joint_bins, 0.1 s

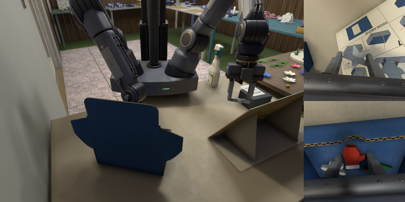R joints -13 57 3 97 -58 33 77, 508 -72 647, 20 -5 -98, 22 98 0, 56. L joints 32 14 24 112 -31 43 -4, 431 308 820, 20 -4 -98, 21 98 1, 52. Torso joints 371. Base. Camera 995 13 1186, -83 -2 -55, -1 100 -2

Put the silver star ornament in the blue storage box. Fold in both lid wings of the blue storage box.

130 117 135 129 135 138 119 129 115 136 127 127 119 128 147 105 128 128 128 128
